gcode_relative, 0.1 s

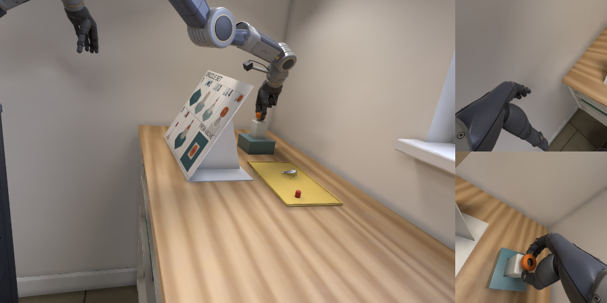R 675 -341 976, 0 0 -100, 87 50 0, 33, tips 15 23 124, 24 71 125, 6 70 125, -10 41 57, -22 41 51. L 387 199 1131, 0 0 -100, -91 -42 0, 96, tips 15 12 123, 21 -106 124, 4 -106 125, -13 -107 122, -28 -104 102. Base. Camera -421 -699 1184, 88 38 -30, 43 -90 12

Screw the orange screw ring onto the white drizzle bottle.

T1 G91 G1 X-0.7 Y0.4 Z0.4 A0.0 B0.0 C-6.0 S39.7
T1 M100 (thumb) -0.1 -1.2 0.0
T1 M100 (index) 0.0 1.3 0.0
T1 M100 (middle) 0.0 1.3 0.0
T1 M100 (ring) 0.1 0.2 1.2
